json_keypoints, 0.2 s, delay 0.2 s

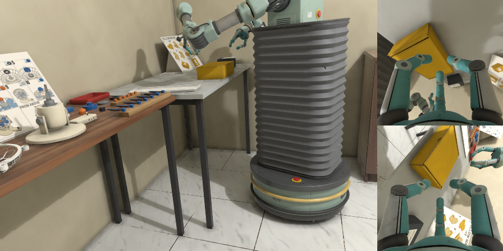R 479 -111 933, 15 79 -59, 66 37 66, 45, tips 0 -31 147, 26 15 147, -26 15 147. L 542 200 925, 4 -32 -95, 92 38 -9, 36, tips 0 25 147, 23 -14 147, -23 -13 147. Base. Camera -658 1530 1029, 67 -68 -30, -73 -68 -10
{"right": {"points": [461.3, -206.5, 1003.8, 457.2, -123.0, 911.8, 500.1, -99.3, 954.5], "thumb": [0.0, -30.6, 146.7], "index": [26.5, 15.2, 146.6], "middle": [-26.3, 15.2, 146.8]}, "left": {"points": [536.6, 238.8, 1038.5, 567.6, 210.7, 922.5, 515.7, 189.3, 927.5], "thumb": [0.0, 25.1, 146.9], "index": [23.5, -13.5, 146.6], "middle": [-22.7, -13.2, 147.1]}, "base": [0.0, 0.0, 0.000]}

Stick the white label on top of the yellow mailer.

{"right": {"points": [419.8, -253.7, 1001.5, 475.5, -201.6, 905.8, 481.9, -167.9, 940.1], "thumb": [0.0, -25.4, 145.7], "index": [20.0, 11.4, 144.7], "middle": [-20.0, 11.7, 145.0]}, "left": {"points": [489.7, 207.9, 1036.9, 522.1, 218.7, 920.1, 485.3, 205.6, 915.4], "thumb": [0.0, 19.6, 144.8], "index": [16.4, -9.8, 144.6], "middle": [-15.5, -9.3, 144.9]}, "base": [-0.1, 0.0, 0.000]}
